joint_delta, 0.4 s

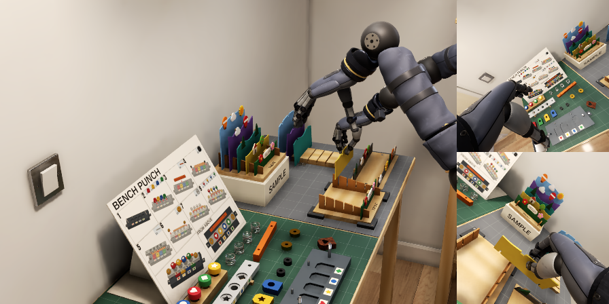R joints 53 27 -82 113 14 -82 77, 494 -22 140, 11 2 -99, 98 13 11, 0, tips 16 41 124, 21 55 126, 4 54 125, -13 51 122, -28 52 109. L joints 3 73 39 118 79 -100 17, 404 459 432, 0 0 -100, -100 0 0, 96, tips 15 12 123, 21 -106 124, 4 -106 125, -13 -107 122, -28 -104 102. Torso joints 812. Base. Camera 50 1599 929, 42 -80 -43, -89 -45 -4

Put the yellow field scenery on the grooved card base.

R474377459501458394547500t501511496i500494498m500498499r500499499l500500500 B500500500
